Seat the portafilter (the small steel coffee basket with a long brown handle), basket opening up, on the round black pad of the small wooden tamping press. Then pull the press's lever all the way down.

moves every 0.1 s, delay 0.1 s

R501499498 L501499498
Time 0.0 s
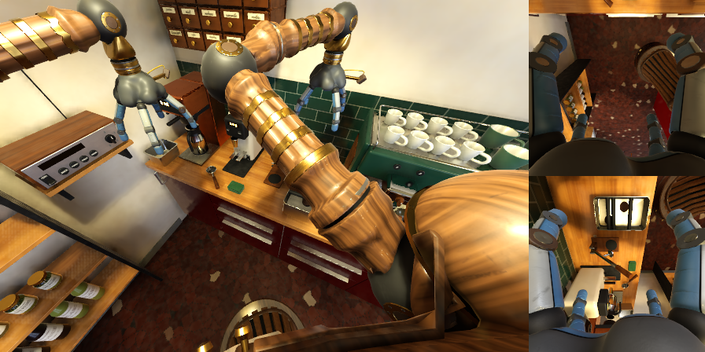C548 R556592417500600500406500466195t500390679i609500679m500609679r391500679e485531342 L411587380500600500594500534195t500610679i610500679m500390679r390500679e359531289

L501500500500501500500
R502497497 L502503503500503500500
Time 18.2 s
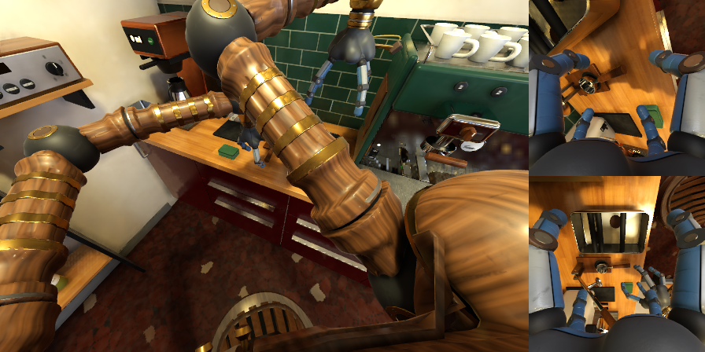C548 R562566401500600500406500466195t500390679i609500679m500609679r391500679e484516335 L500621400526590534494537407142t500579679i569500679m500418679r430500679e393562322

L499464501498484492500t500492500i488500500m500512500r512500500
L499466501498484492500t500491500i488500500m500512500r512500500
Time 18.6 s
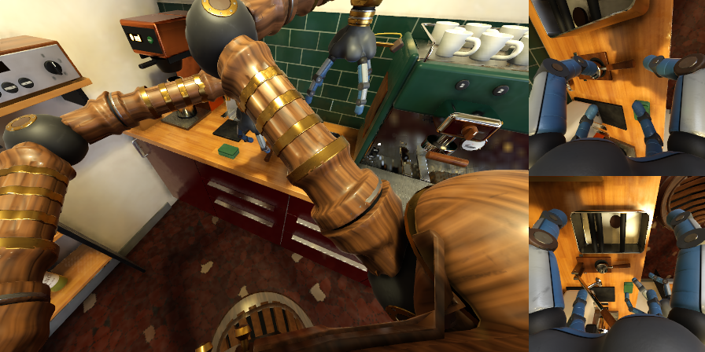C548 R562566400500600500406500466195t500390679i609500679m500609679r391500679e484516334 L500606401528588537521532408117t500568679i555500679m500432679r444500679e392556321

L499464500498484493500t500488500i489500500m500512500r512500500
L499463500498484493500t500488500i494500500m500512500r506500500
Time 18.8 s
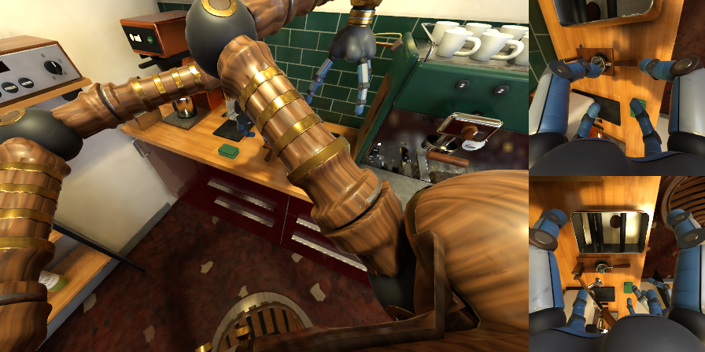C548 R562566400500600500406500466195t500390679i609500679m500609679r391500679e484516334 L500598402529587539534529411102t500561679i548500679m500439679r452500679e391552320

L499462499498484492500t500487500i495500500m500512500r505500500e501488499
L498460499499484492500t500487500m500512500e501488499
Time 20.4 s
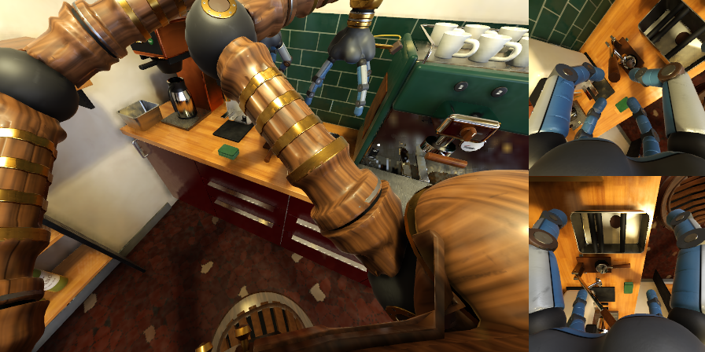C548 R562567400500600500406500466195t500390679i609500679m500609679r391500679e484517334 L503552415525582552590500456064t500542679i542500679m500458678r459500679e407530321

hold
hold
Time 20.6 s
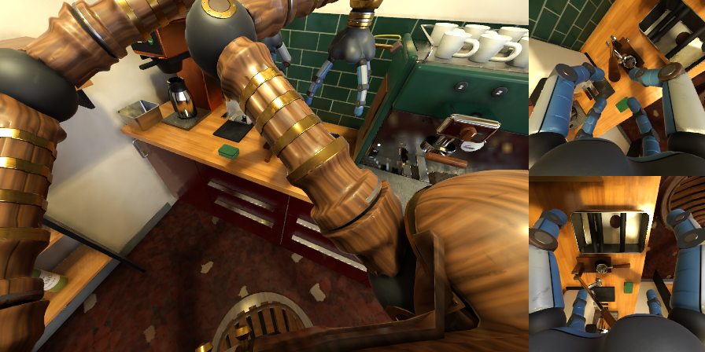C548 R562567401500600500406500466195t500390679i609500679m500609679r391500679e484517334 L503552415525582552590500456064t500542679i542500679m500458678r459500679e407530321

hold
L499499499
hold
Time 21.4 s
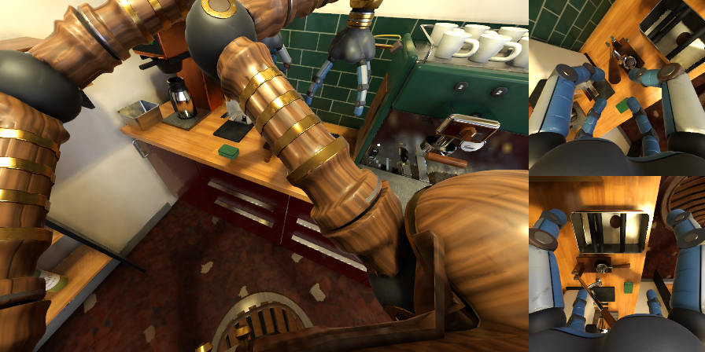C548 R562567401500600500406500466195t500390679i609500679m500609679r391500679e484517334 L504554416525582552590500456062t500540679i540500679m500458679r460500679e407531321

L507521514t500491500i491500500m500510500r509500500
L506518513t500488500i488500500m500513500r512500500
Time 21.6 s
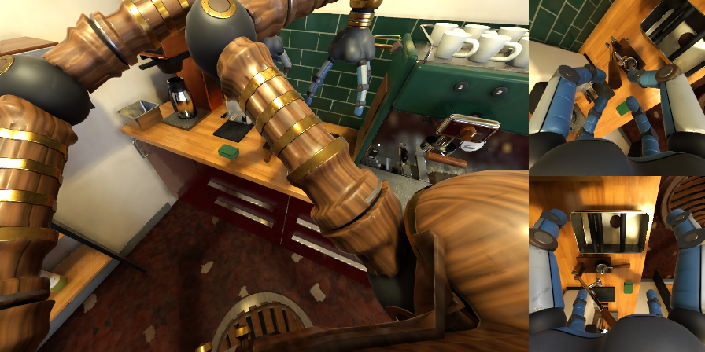C548 R562567401500600500406500466195t500390679i609500679m500609679r391500679e484517334 L506558420525582551590500456056t500537679i538500679m500462679r462500679e410533323

L504513509t500497499i498500499m500503499r502500499
L503508505t500491496i486500494m500513494r513500494
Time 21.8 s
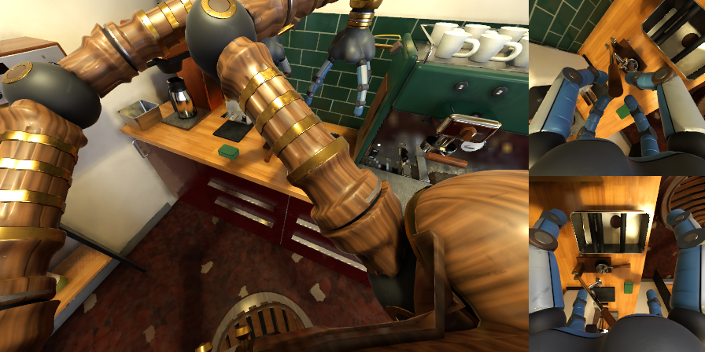C548 R562567400500600500406500466195t500390679i609500679m500609679r391500679e484517334 L507563423525582551590500456043t500530679i532500679m500468679r468500679e412535324

L501503501t500498500i497500500m500503500r503500500
Lr502500501
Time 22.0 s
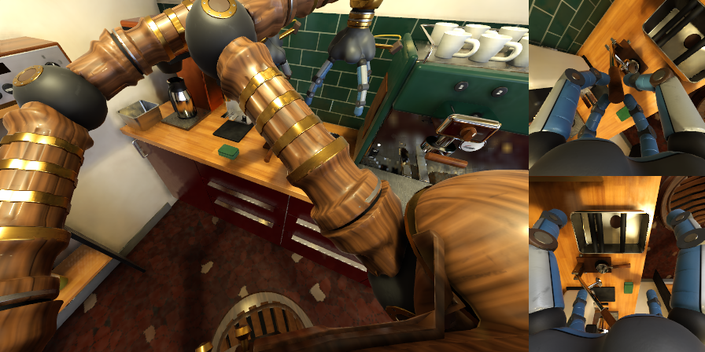C548 R562567400500600500406500466195t500390679i609500679m500609679r391500679e484517334 L508565425525582551590500456037t500528678i529500678m500472678r471500677e413537325

L499499498t500500502i501500503m500495502r499500503
Lt500497501i497500501r503500501
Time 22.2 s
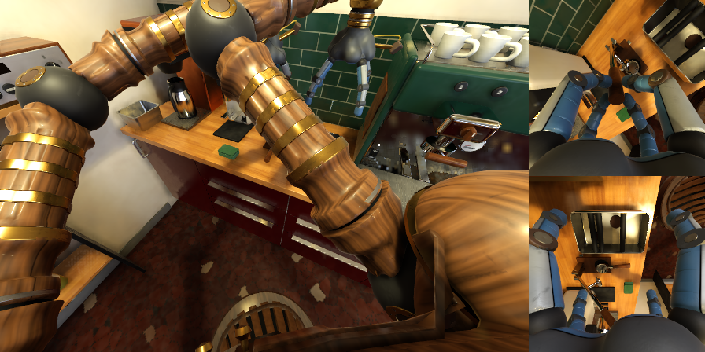C548 R562567400500600500406500466195t500390679i609500679m500609679r391500679e484517334 L508565425525582552590500456032t500525678i525500678m500474679r475500678e413537325

Lt500496500i495500500m500496500
Lt500496500i495500500r505500500
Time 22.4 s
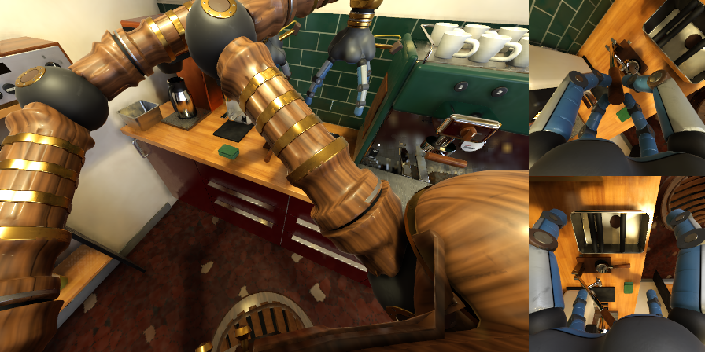C548 R562567400500600500406500466195t500390679i609500679m500609679r391500679e484517334 L508565425525582552590500456034t500525679i525500679m500471679r475500679e413537325

L499499498t500492496i488500494m500514495r512500494
Lt500483490i474500484m500529485r526500484
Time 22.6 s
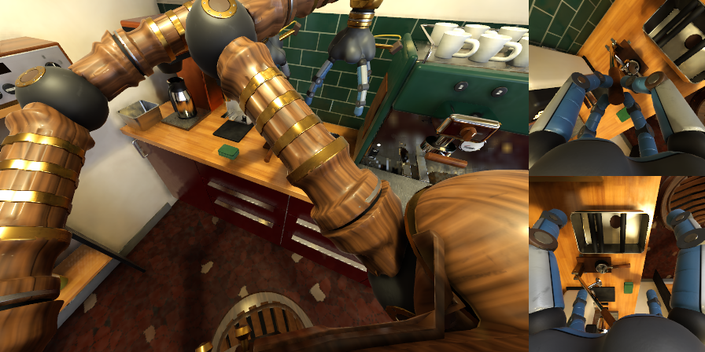C548 R562567400500600500406500466195t500390679i609500679m500609679r391500679e484517334 L508565425525582552590500456033t500522679i522500679m500470679r477500679e413537325

Lt500476483i463500472m500539475r537500473
Lt500482489i469500479m500529483r530500480
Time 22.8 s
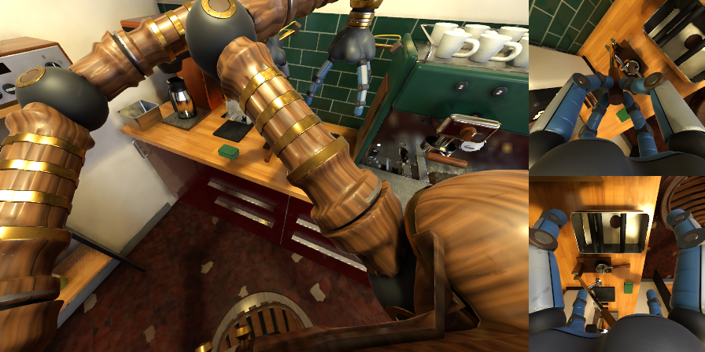C548 R562567400500600500406500466195t500390679i609500679m500609679r391500679e484517334 L508566425525582552590500456023t500518677i521500678m500476677r479500678e413537325

Lt500481487i467500476m500531480r533499477
L498500495t500479486i464500474m500534478r535499474
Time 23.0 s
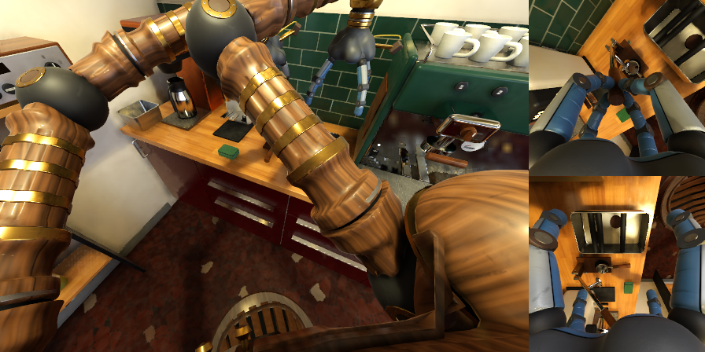C548 R562567400500600500406500466195t500390679i609500679m500609679r391500679e484517334 L508566425525582552590500456021t500518676i520500678m500477677r480501677e413537325

L496504491501500499500t500478485i463499473m500534477r536499473e491509500
L492512483502500499500m500535477e480514498
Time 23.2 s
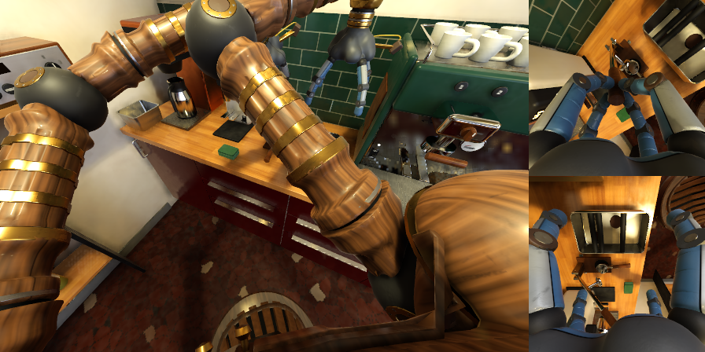C548 R562567400500600500406500466195t500390679i609500679m500609679r391500679e484517334 L508566424525582552590500456021t500518676i520500678m500477676r480501677e412537325

L488522475503500498500
L486531471504500498500r537499473
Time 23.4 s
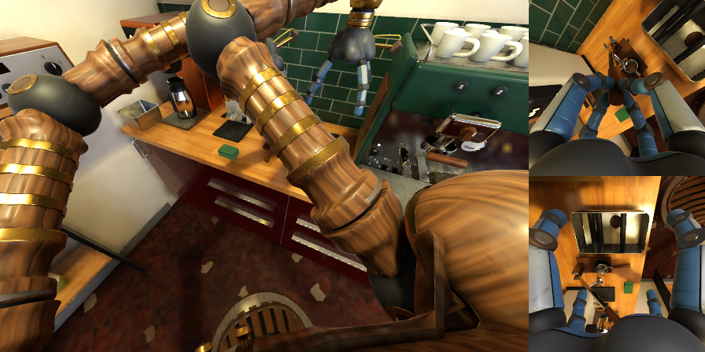C548 R562567400500600500406500466195t500390679i609500679m500609679r391500679e484517334 L506570421526580554590501457021t500517676i520500677m500477676r480501677e408539324

L485537469504500498500
L485542469504500498500m501535476r538499472
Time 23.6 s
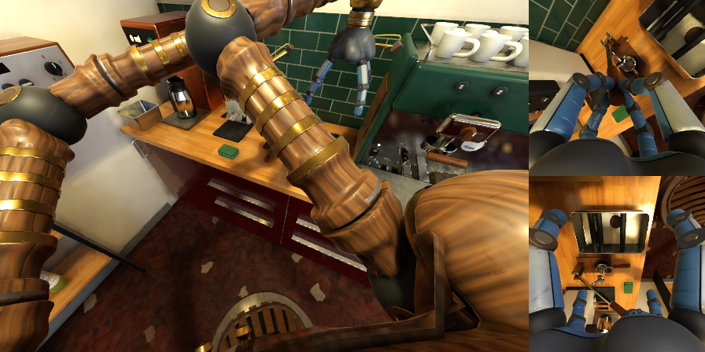C548 R562567400500600500406500466195t500390679i609500679m500609679r391500679e484517334 L503577415527577558590501457021t500518676i519500677m499477676r479501678e399543322

L486545471504500498500
L487547474503501498500i465499475r540499470
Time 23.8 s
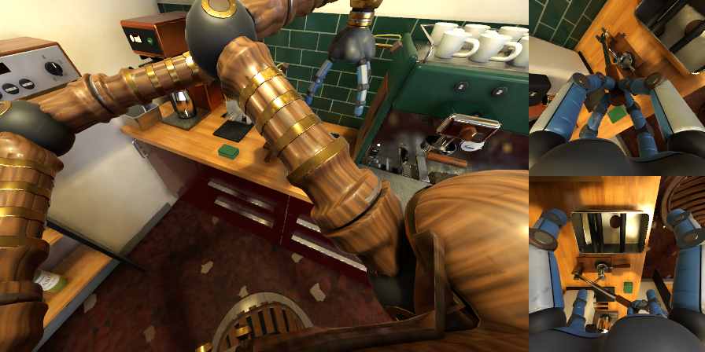C548 R562567400500600500406500466195t500390679i609500679m500609679r391500679e484517334 L501586409529574561590501457021t500517676i519501676m499477676r478501679e391548319

L488549477502501498500e476537490
L489549480502500498500i467499477r542499467e481539491
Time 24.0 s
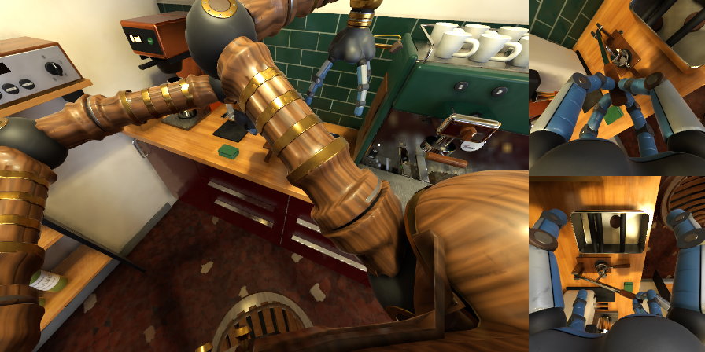C548 R562567401500600500406500466195t500390679i609500679m500609679r391500679e484517334 L498596404531570565590501456021t500517676i518500676m498477676r477501680e384555317

Re500501502 L491548483501499499500e486537492
L493544487500500500500i468499479m503534477r542499467
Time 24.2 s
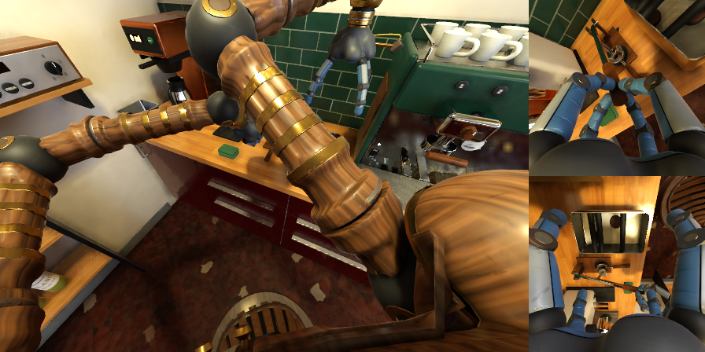C548 R562567401500600500406500466195t500390679i609500679m500609679r391500679e484517334 L497605401533566568590501456020t500518676i518501675m498477676r476501680e379564314

L494540489499500500500
L495535492498499500500m503535476r544498465
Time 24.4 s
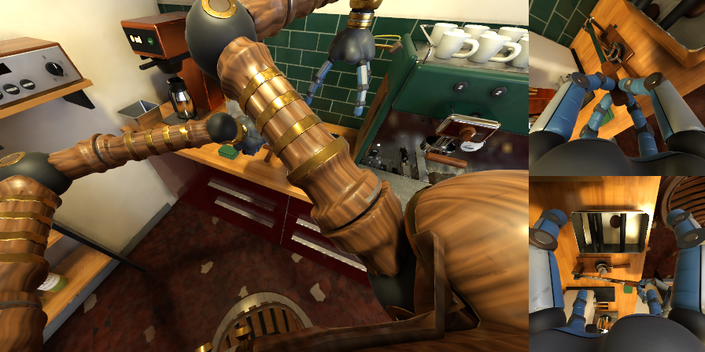C548 R562567401500600500406500466195t500390679i609500679m500609679r391500679e484517334 L496613399534563570590501456020t500517676i518501675m498478676r475502681e376572312

L496532494497499501500
L497528495496500501500t499478485r546498463
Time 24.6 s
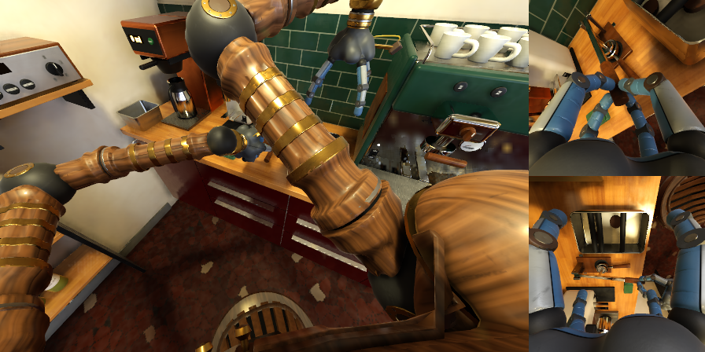C548 R562567401500600500406500466195t500390679i609500679m500609679r391500679e484517335 L495619398535560572590500456020t500517676i518501674m498478676r474502681e374579311

L497524496496500501500
L497520496t499478485i469500481r547498461
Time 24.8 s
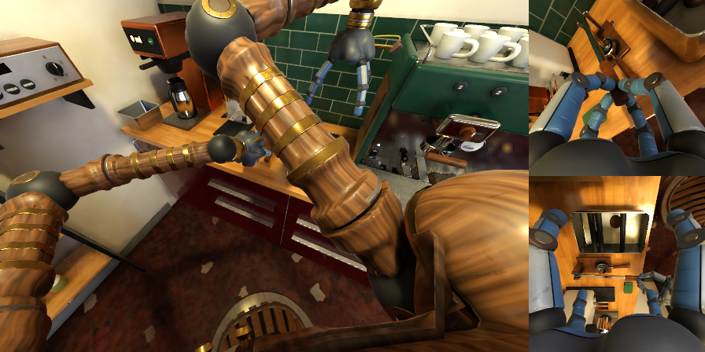C548 R562567401500600500406500466195t500390679i609500679m500609679r391500679e484517335 L495624398535559573590500456020t500517676i518501674m498478676r474502682e373584309

L498518497
L498516497494499503500t499478485i469500482m503535475r549498460
